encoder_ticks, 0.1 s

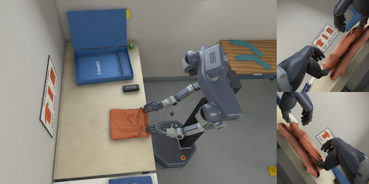R joints 1 -37 -17 91 0 30 -27, 355 -71 865, 78 0 -63, 58 38 72, 41, tips 15 19 124, 21 75 125, 4 75 125, -13 76 122, -28 77 109. L joints 18 -39 -14 92 -36 34 4, 362 104 865, 78 0 -63, -58 37 -72, 41, tips 15 -19 124, 21 -75 125, 4 -75 125, -13 -76 121, -28 -78 109. Torso joints 676. Base. Camera 670 725 2462, -14 -52 -84, -99 11 10
2060,1629,1853,3086,2049,2394,1737,41,15,19,124,21,75,125,4,75,125,-13,76,122,-28,77,109,2253,1599,1893,3099,1638,2440,2088,41,15,-19,124,21,-75,125,4,-75,125,-13,-76,121,-28,-78,109,676,0,0,2048

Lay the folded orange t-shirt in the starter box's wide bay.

2059,1575,1853,3142,2050,2346,1733,41,15,18,124,21,75,125,4,75,125,-13,76,122,-28,77,109,2221,1546,1906,3158,1628,2390,2110,41,15,-19,124,21,-75,125,4,-75,125,-12,-75,121,-28,-78,109,676,0,0,2048
